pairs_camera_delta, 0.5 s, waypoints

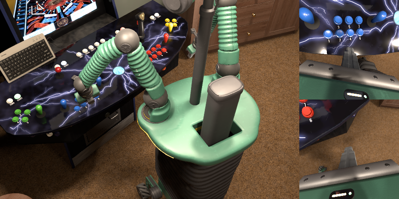R 251 -273 1975, -17 30 94, 79 -53 31, 0. L -297 9 1627, -2 29 96, 88 -44 15, 0. Base. Camera 2280, -1 -68 -74

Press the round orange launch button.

R: position x=-45 y=+45 z=+30 rotation rx=+12.0 ry=-18.3 rz=+1.8 grip=+1 | L: position x=-67 y=+84 z=-37 rotation rx=+17.5 ry=-7.7 rz=+6.2 grip=+1 | base forward=+0 left=+0 turn_left=+0.0
